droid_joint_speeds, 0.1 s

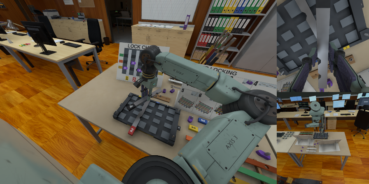R joints 37 103 -72 117 -70 99 -69, 598 163 115, 1 1 -100, 46 89 1, 26. Torso joints 618. Base. Camera 230 37 513, 65 32 -68, 44 -90 0

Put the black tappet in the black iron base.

[0.84, -0.06, 0.27, 0.64, 0.23, -0.01, -1.14, 0.88, 0.006, 0.000, 0.000, 0.00]
